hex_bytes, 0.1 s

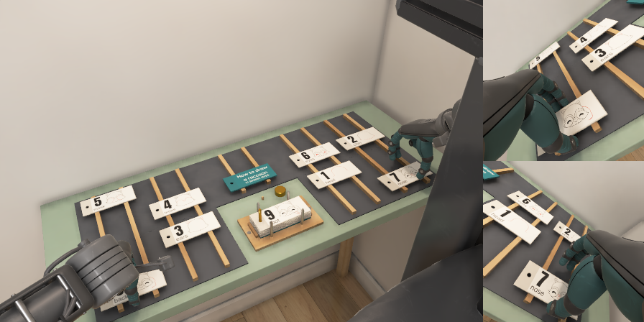R 340 598 692, -1 100 2, -44 -2 90, 61, tips 15 9 125, 24 85 126, 7 85 125, -10 40 66. L -239 629 422, -1 100 2, 40 2 -92, 49, tips 15 -15 124, 24 -79 126, 6 -79 126, -10 -40 65. Base. Camera 1469, -4 63 77, 100 6 0

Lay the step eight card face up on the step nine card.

8008008008008008005C38008008008008008008008008008008008008007FF7B4800800800896800800800800800800800800800800800800800800800
